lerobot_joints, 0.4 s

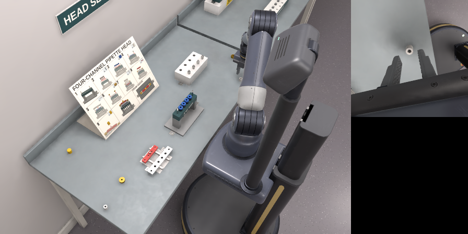R joints 65 45 88 0 47 -155, 257 -419 56, 0 0 -100, -100 0 0, 33. Torso joints 549. Base. Camera -111 793 1262, 33 -51 -79, -84 -55 1
{"j1.pos": 64.8, "j2.pos": 45.4, "j3.pos": 87.7, "j4.pos": -0.3, "j5.pos": 46.9, "j6.pos": -154.6, "grip.pos": 30, "t1.pos": 549.3, "forward.pos": 0.0, "left.pos": 0.0, "turn_left.pos": 0.0}

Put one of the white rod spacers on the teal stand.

{"j1.pos": 64.8, "j2.pos": 47.8, "j3.pos": 87.9, "j4.pos": -0.3, "j5.pos": 44.4, "j6.pos": -154.6, "grip.pos": 30, "t1.pos": 549.3, "forward.pos": 0.0, "left.pos": 0.0, "turn_left.pos": 0.0}
